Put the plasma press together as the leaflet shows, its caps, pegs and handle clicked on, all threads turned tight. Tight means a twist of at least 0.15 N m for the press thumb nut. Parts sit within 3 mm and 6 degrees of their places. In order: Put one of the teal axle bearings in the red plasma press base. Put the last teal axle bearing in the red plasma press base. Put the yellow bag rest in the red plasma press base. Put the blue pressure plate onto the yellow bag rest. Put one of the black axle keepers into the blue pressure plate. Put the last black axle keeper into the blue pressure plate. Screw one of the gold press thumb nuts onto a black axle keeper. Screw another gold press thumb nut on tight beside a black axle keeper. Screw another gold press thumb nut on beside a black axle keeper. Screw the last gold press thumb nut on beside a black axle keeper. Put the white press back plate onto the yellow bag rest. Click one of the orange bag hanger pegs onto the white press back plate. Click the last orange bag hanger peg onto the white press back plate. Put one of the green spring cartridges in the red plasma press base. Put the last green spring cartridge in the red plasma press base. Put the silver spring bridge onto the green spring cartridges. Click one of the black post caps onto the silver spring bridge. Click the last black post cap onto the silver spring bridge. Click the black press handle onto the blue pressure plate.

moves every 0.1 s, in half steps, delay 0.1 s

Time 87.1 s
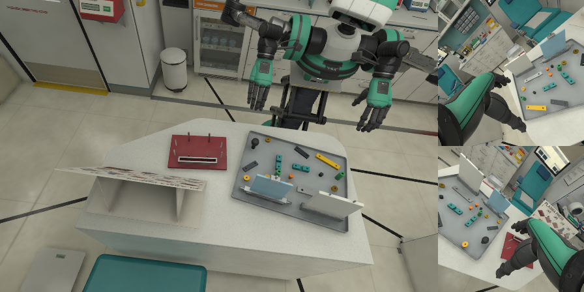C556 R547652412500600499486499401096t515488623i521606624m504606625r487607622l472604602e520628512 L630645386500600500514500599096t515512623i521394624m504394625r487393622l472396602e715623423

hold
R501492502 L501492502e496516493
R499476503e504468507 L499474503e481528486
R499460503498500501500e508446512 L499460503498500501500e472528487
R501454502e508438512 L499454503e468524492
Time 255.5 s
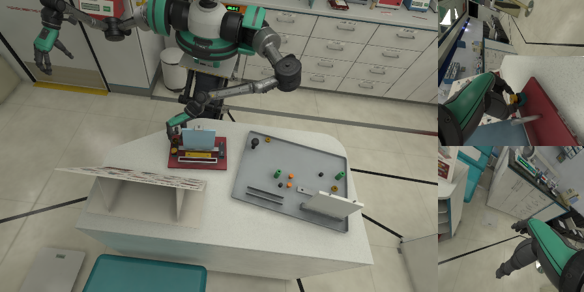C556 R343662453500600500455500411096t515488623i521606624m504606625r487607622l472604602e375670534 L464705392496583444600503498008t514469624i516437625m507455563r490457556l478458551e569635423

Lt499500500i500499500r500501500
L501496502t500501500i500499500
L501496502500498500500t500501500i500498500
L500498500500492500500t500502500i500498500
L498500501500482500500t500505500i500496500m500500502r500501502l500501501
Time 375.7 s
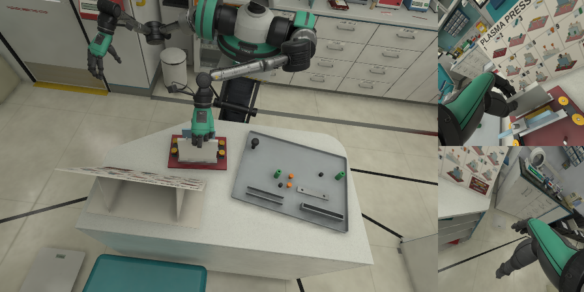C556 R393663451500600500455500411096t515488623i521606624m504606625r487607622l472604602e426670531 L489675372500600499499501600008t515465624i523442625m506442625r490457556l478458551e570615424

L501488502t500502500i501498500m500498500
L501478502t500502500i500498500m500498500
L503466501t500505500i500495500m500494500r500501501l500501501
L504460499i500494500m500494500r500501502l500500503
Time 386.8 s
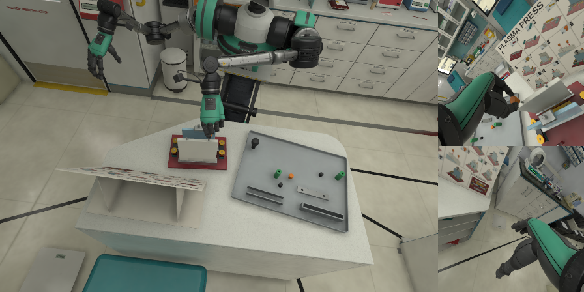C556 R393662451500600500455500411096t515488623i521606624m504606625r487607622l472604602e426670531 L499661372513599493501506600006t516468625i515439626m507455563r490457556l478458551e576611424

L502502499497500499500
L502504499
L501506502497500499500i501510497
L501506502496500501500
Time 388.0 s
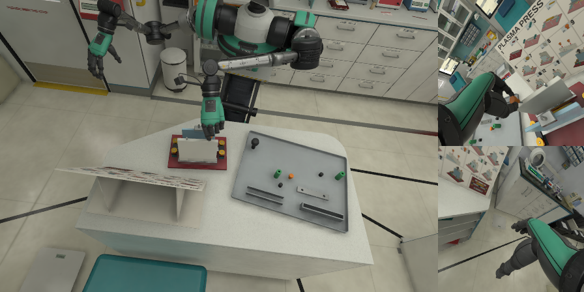C556 R394662451500600500455500411096t515488623i521606624m504606625r487607622l472604602e426670531 L499664372513599490501510599005t515467624i515439626m507455563r490457556l478458551e576612423

hold
hold
L500502500e495492503
L500494500e496488505
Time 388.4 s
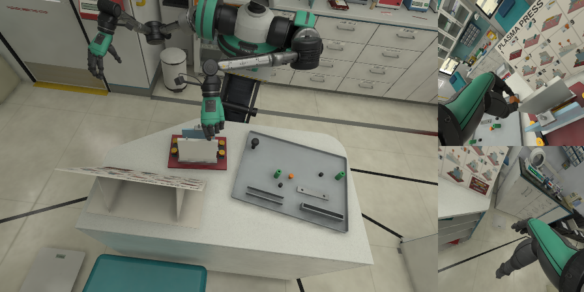C556 R394662451500600500455500411096t515488623i521606624m504606625r487607622l472604602e426670531 L499664372513599490501510599005t515467624i515438626m507455563r490457556l478458551e576612423

L500488500e497494502
L500484500
L500488500
hold
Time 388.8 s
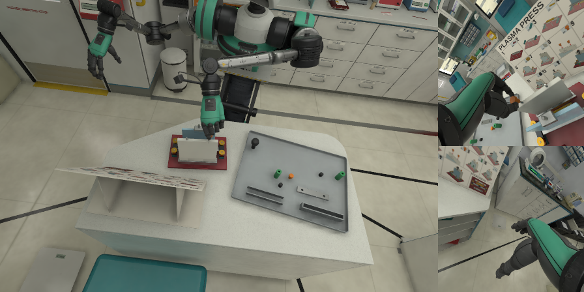C556 R393663451500600500455500411096t515488623i521606624m504606625r487607622l472604602e426670531 L499662372513599490501510600006t516468625i515439626m507455563r490457556l478458551e576610424

hold
hold
L499502503
L498502504
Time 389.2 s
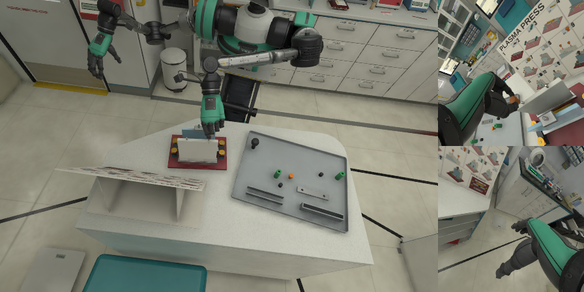C556 R393662451500600500455500411096t515488623i521606624m504606625r487607622l472604602e426670531 L499661372513599490501510600006t516468625i515439626m507455563r490457556l478458551e576610424

L498504504
L498504504
L498506504
L498506501
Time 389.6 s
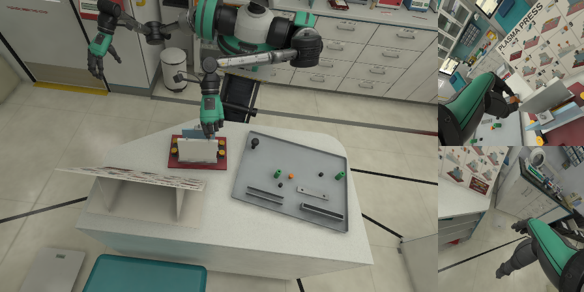C556 R393662451500600500455500411096t515488623i521606624m504606625r487607622l472604602e426670531 L499662372513599490501510600006t516468625i515439626m507455563r490457556l478458551e576610424

L500508500
L502508499
L502508499
L500508500
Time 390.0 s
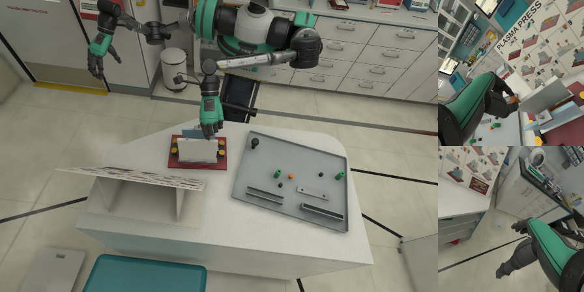C556 R393662451500600500455500411096t515488623i521606624m504606625r487607622l472604602e426670531 L499664372513599490501510600006t516468625i515439626m507455563r490457556l478458551e576611424

hold
hold
hold
L500508500t501487496i503514495
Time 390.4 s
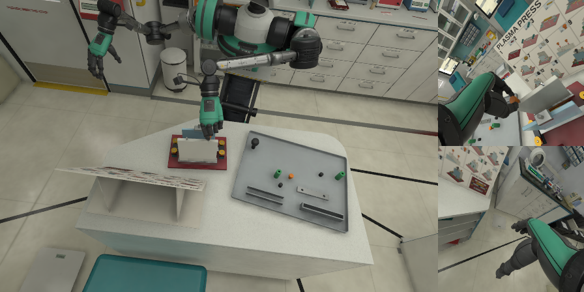C556 R393662451500600500455500411096t515488623i521606624m504606625r487607622l472604602e426670531 L498664373513599490501510600006t516468625i515439626m507455563r490457556l478458551e575612424

L500514500t501485495i503517494
L500518500t501484495i503517494
L500520500t502482494i503519493
L500522500t503481493i503520492
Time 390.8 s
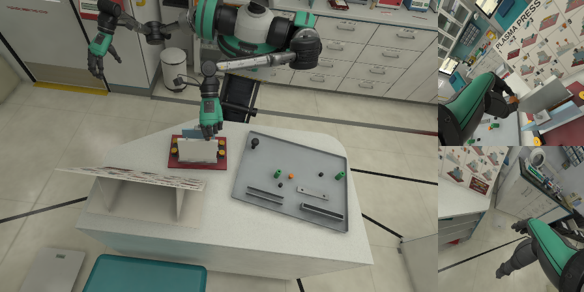C556 R394662451500600500455500411096t515488623i521606624m504606625r487607622l472604602e426670531 L498666372513599490501510599005t515467624i516439626m507455563r490457556l478458551e575612423

L502524499
hold
Lt504480493i504522492
L500508500t505478492i505524490
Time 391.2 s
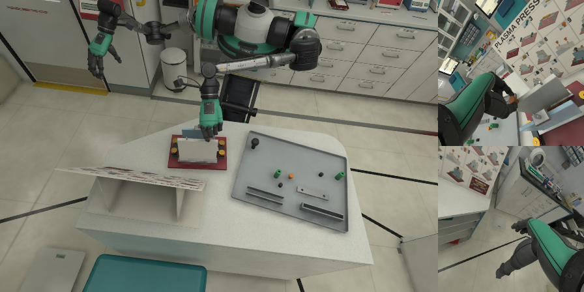C556 R394662451500600500455500411096t515488623i521606624m504606625r487607622l472604602e426670531 L498667372513599490501510599005t514467624i515439625m507455563r490457556l478458551e575613423

L500502500t505477491i505525489
L502498499
L502492499i505524490
hold
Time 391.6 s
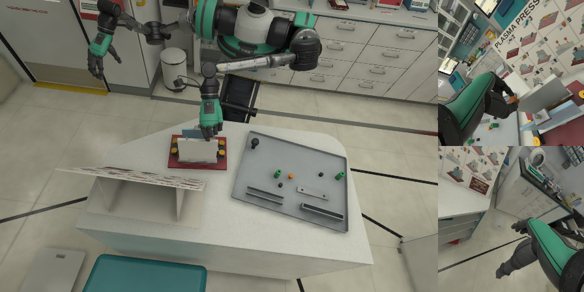C556 R393663451500600500455500411096t515488623i521606624m504606625r487607622l472604602e426670531 L498667372513599490501510600005t515467624i515440625m507455563r490457556l478458551e575613423

hold
hold
Lt501488496i502512496
L500498500t499500500i499500500
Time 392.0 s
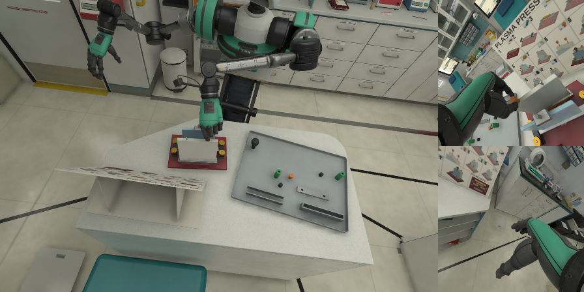C556 R393662451500600500455500411096t515488623i521606624m504606625r487607622l472604602e426670531 L498666372513599490501509600005t516467624i515440625m507455563r490457556l478458551e576613423

Lt500501500i500499500
Lt500501500i500499500
Lt501502500i500499500
L501498502t500502500i499498500
L501488502t500504500i500495500m500501504r500501504l501502502
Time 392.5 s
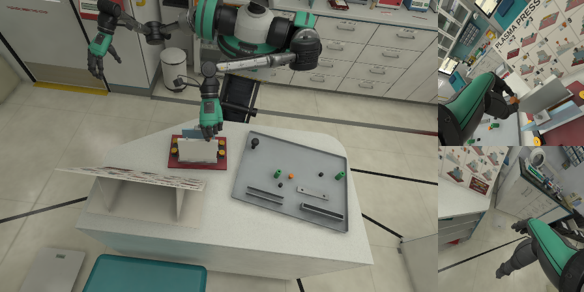C556 R393662451500600500455500411096t515488623i521606624m504606625r487607622l472604602e426670531 L498666372513599490501510600008t515470624i515437626m507455563r490457556l478458551e575613423

L503478501t500502500i500498500m500501505l501502503
L506472498499500498500t500504500i500496500m500500503l500501502
L515472497m500500506r500502504l500501505e509482503
L539482493501502497500r500502504e532480498
